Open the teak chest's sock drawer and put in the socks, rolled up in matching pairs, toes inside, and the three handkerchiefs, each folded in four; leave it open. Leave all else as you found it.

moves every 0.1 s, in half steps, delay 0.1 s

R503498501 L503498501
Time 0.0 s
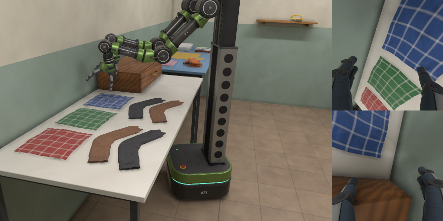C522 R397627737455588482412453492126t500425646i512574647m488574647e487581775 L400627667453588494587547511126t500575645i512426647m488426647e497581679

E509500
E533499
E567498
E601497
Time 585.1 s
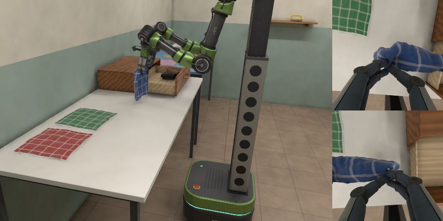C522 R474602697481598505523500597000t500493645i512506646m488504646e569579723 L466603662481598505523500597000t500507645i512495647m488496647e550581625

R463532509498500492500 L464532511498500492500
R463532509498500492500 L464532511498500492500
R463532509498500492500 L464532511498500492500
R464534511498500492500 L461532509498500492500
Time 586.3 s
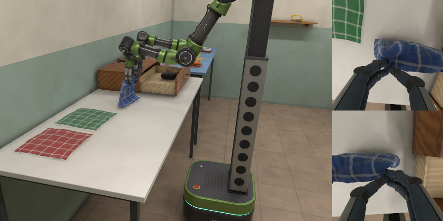C522 R455620702496600501523500597000t500493645i512506646m488504646e548569724 L446620666496600501523500597000t500507645i512495647m488496647e529573630

R477522508497500495500 L475522506499500496500
R483516506 L483516506
R491508504500500498500 L493508504500500498500
hold
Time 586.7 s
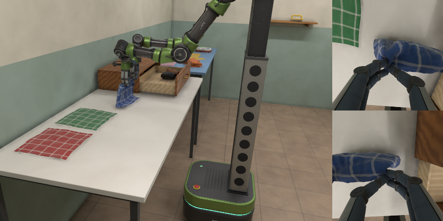C522 R450625703500600500523500597000t500493645i512506646m488504646e541565724 L442625667500600500524500597000t500507645i512495647m488496647e523569631

hold
hold
R498500500 L496500501
R493502504 L491502504
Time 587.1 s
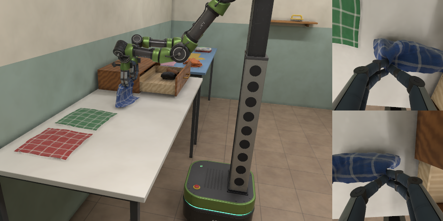C522 R449625703500600500523500597000t500493645i512506646m488504646e540564724 L441626668500600500524500597000t500507645i512495647m488496647e522569631

R485502506 L483502506
R480504509 L479504507
R472504511 L473504509
R470504511 L469506509
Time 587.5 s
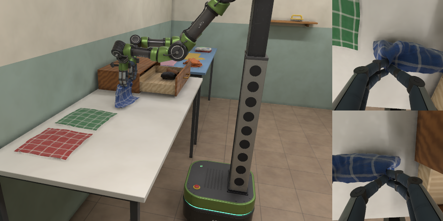C522 R446626704500600500523500597000t500493645i512506646m488504646e538562725 L438626668500600500524500597000t500507645i512495647m488496647e519567632

R468504512 L468504512
R468506512 L468506512
R470506511 L470506511
R472504511 L471504509
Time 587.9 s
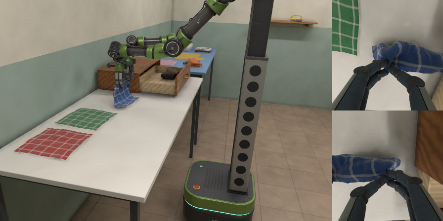C522 R441627706500600500523500597000t500493645i512506646m488504646e531556725 L432628670500600500524500597000t500507645i512495647m488496647e513562634

R480502509 L477502508
R485500506 L485500506
R495498503 L493500504
hold
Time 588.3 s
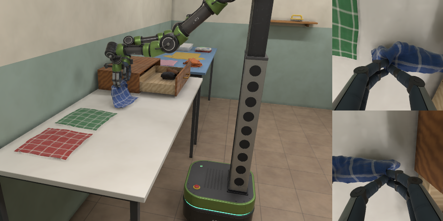C522 R436628707500600500523500597000t500493645i512506646m488504646e525549726 L428629672501600500523500597000t500507645i512495647m488496647e508557635

hold
hold
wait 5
R503498503 L500498502
R499500506500500502500 L497500505500500502500
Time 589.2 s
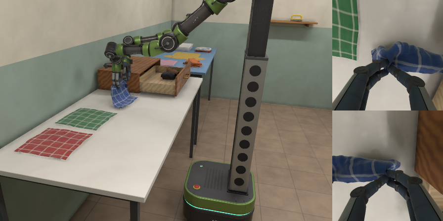C522 R436628707500600500523500597000t500493645i512506646m488504646e524548726 L428629672500600500523500597000t500507645i512495647m488496647e507556635

R492502510501500504500 L490502509501500504500
R486504512501500506500 L486504512499500506500
R485504514501502506500 L485504514499500506500
R485502514501500506500 L485504514501500506500
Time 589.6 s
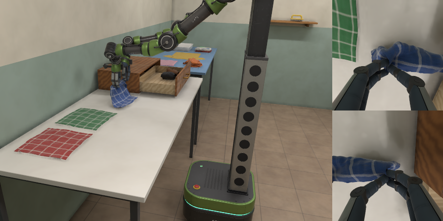C522 R435629708498600500523500597000t500493645i512506646m488504646e522545726 L426629673499600500523500597000t500507645i512495647m488496647e505554636

R489502513501500506500e456428506 L486504512501500506500
R494498510e454416505 L490502509
R504496507e466436504
hold
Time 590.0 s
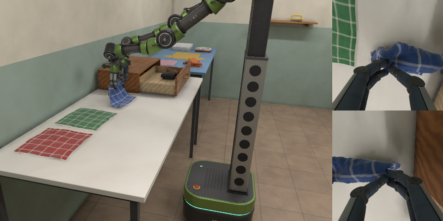C522 R431630710495600501523500597000t500493645i512506646m488504646e515535727 L423631675496600501523500597000t500507645i512495647m488496647e503551637

R511496502
hold
hold
hold
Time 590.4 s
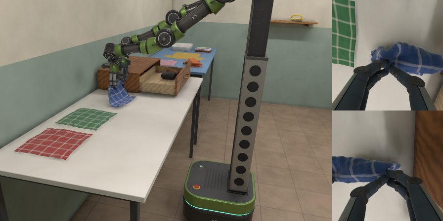C522 R431630711495600501523500597000t500493645i512506646m488504646e513531727 L422631675495600501523500597000t500507645i512495647m488496647e503551637

hold
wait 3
L506496499
hold
hold
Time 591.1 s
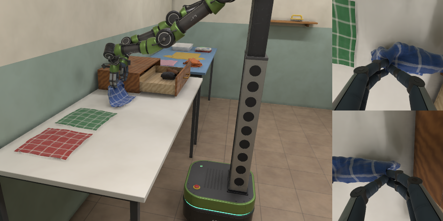C522 R431630711495600501523500597000t500493645i512506646m488504646e514531727 L422631675495600501523500597000t500507645i512495647m488496647e503551637

hold
R510496498500502500500e520536499 L507498496
R515496494e538568497 L509498494500502500500
R522500490500504498500e548580495 L514500488500504498500
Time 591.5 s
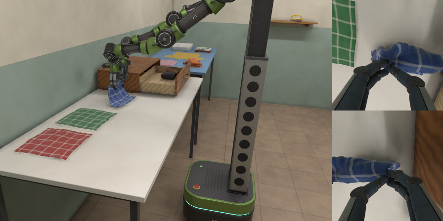C522 R431630711495600501523500597000t500493645i512506646m488504646e514533727 L423631675495600501523500597000t500507645i512495647m488496647e503551637

R528498487500504498500e544568494 L518500488500506498500
R529500485500506498500 L519500485499506496500
R530500480500506498500 L521500483499506496500
R530502480499506496500 L520502481499506496500
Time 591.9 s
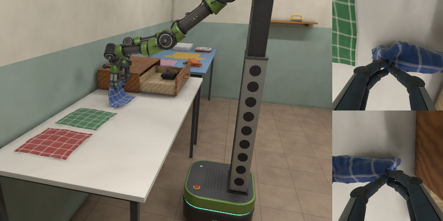C522 R434631709497600501526500597000t500493645i512506646m488504646e523546726 L425631673496600501526500597000t500507645i512495647m488496647e504553636

R530502480499506496500 L522504482499506496500
R529502483499506496500 L521502483499506496500
R527502483499506496500 L519502485499506496500
R523500486 L515500486
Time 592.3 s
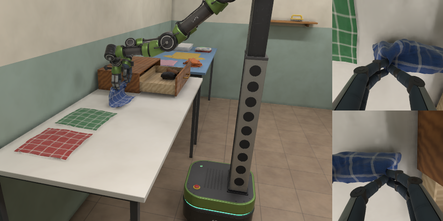C522 R438631705499600501529500596000t500493645i512506646m488504646e529553725 L428632670499600501529500596000t500507645i512495647m488496647e506555635

R518500489500504498500 L512500491498504499500
L509500494
R508500498
L504498499
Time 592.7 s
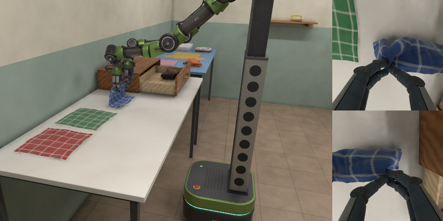C522 R441632703500600500532500595000t500493645i512506646m488504646e531556724 L429632669500600500532500595000t500507645i512495647m488496647e507556634

hold
hold
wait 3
R500498502
hold
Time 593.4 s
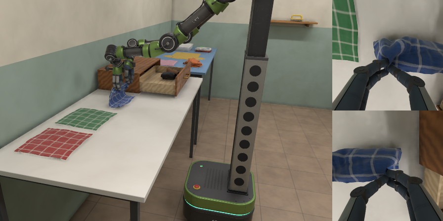C522 R441632703500600500532500595000t500493645i512506646m488504646e532557724 L429632668500600500532500595000t500507645i512495647m488496647e507556634

hold
hold
L504498499
R504506501e494504501 L504506499e494504499
R504524501e494520501 L504522499e494520499
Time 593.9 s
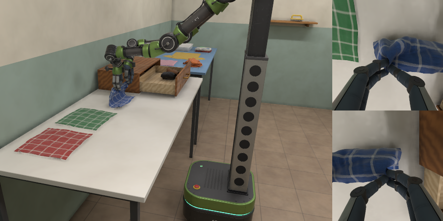C522 R441632703500600500532500595000t500493645i512506646m488504646e531556724 L429632668500600500532500595000t500507645i512495647m488496647e507556634

R504544501e492536502 L504542499e492534502
R502558501e490542500 L502558500e490540502
R502562500e490544500 L502564500e488542503
R502560501e490544500 L502560500e490544502
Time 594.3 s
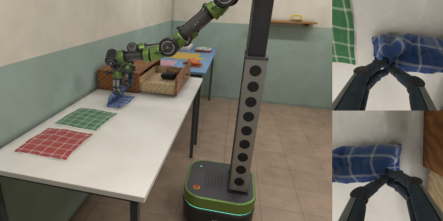C522 R441640703500600500532500595000t500493645i512506646m488504646e531561724 L430640668500600500532500595000t500507645i512495647m488496647e507561634

R502554501e494546501 L504552499e494548501
R502542501e496550501 L504542501e498550500
R504528501e498544500 L504528501e498544500
hold
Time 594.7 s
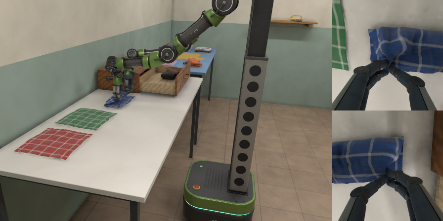C522 R441649703500600500532500595000t500493645i512506646m488504646e531570724 L430649668500600500532500595000t500507645i512495647m488496647e506570634

hold
hold
hold
R506500499 L505500497
R508502498 L507502496
